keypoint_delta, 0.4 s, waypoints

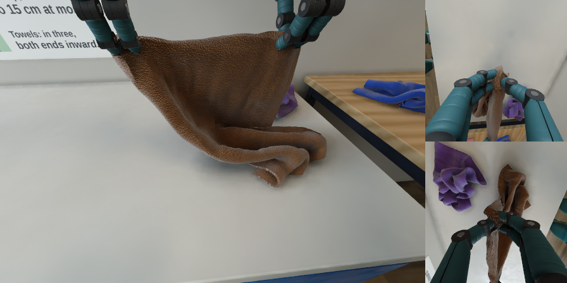R 103 38 267, -3 99 16, 22 16 -96, 0, tips 0 -8 146, 12 6 146, -12 7 147. L -105 37 232, -4 98 18, -20 -18 96, 0, tips 0 12 146, 12 -5 147, -12 -6 146. Base. Head -6 40. Camera 1051, 0 64 76, 100 0 0

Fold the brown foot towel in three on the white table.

R491434487501496515499498515t500526485i500483491m500480490 L490433496501496507498496516t500474486i500519490m500517491 B500500500
